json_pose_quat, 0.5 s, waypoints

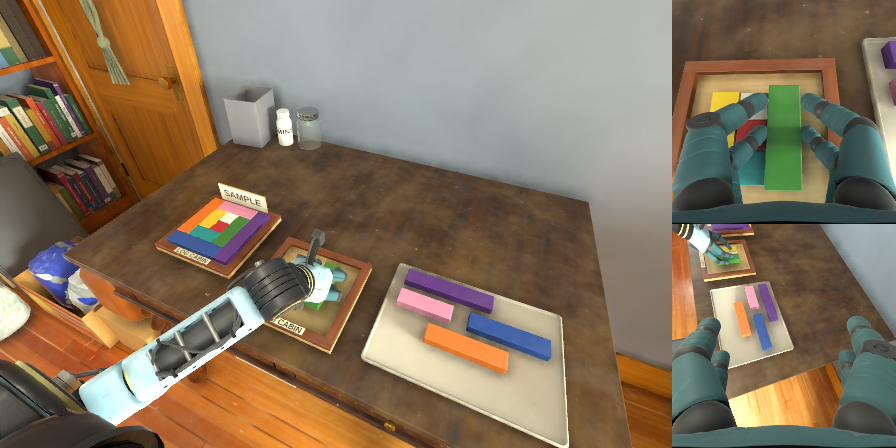R 535 -284 344, 32 73 -60, 94 -30 14, 112, tips 19 -66 131, 19 66 131, -19 66 131, -19 -66 131. L 492 241 60, 72 4 -70, 1 -100 -5, 29, tips 19 23 131, 19 -23 131, -19 -24 132, -19 24 131. Base. Camera 128 36 582, 66 32 -67, 44 -90 0
{"right": {"position": [0.535, -0.284, 0.344], "rotation": [0.209, -0.705, -0.553, -0.392], "gripper": 0.112, "thumb": [0.019, -0.066, 0.131], "index": [0.019, 0.066, 0.131], "middle": [-0.019, 0.066, 0.131], "ring": [-0.019, -0.066, 0.131]}, "left": {"position": [0.492, 0.241, 0.060], "rotation": [0.025, -0.921, 0.003, -0.389], "gripper": 0.029, "thumb": [0.019, 0.023, 0.131], "index": [0.019, -0.023, 0.131], "middle": [-0.019, -0.024, 0.132], "ring": [-0.019, 0.024, 0.131]}, "base": [0.000, 0.000, 0.000]}

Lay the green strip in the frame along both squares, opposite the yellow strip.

{"left": {"position": [0.491, 0.237, 0.050], "rotation": [0.137, -0.913, 0.050, -0.382], "middle": [-0.019, -0.011, 0.128], "ring": [-0.019, 0.012, 0.128]}}
